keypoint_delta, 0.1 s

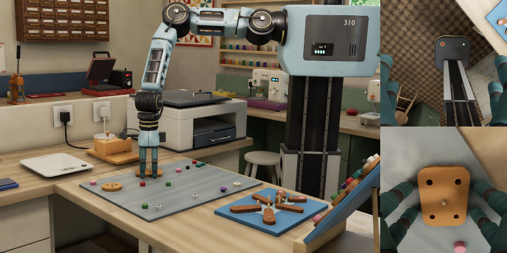R -122 430 1365, 1 100 0, -7 0 100, 69, tips 19 -43 131, 19 42 131, -19 42 131, -19 -42 131. L 567 41 1172, 0 100 0, -100 0 3, 112, tips 19 66 131, 19 -66 131, -19 -66 131, -19 66 131. Base. Camera 455, 0 21 98, 100 -2 0

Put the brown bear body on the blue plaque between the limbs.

R500504500500499496500499505i500500500m500500500r500500500 L500500500 B500500500
